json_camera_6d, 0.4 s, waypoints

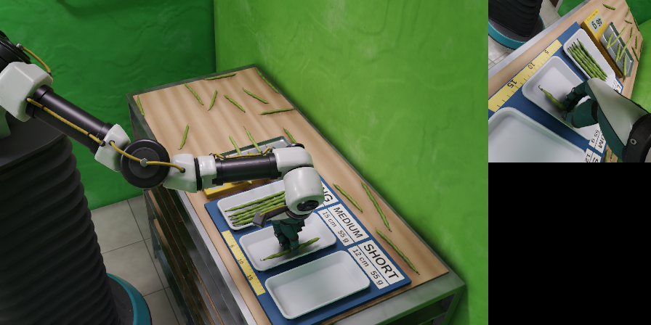R 110 195 1198, 25 86 45, -43 -31 84, 7, tips 15 34 125, 24 57 125, 7 56 125, -10 41 63, -21 40 57. Base. Camera 966, 0 -76 -65
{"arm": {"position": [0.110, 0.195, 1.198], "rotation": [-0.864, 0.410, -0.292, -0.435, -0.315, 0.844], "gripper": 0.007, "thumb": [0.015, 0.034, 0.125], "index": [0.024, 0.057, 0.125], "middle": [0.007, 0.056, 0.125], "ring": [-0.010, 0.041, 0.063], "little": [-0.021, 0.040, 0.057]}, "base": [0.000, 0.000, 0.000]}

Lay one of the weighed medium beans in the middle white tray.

{"arm": {"position": [0.110, 0.195, 1.198], "rotation": [-0.864, 0.410, -0.292, -0.434, -0.314, 0.844], "gripper": 0.004, "thumb": [0.015, 0.035, 0.125], "index": [0.023, 0.055, 0.125], "middle": [0.007, 0.054, 0.124], "ring": [-0.010, 0.041, 0.063], "little": [-0.021, 0.040, 0.057]}, "base": [0.000, 0.001, 0.000]}
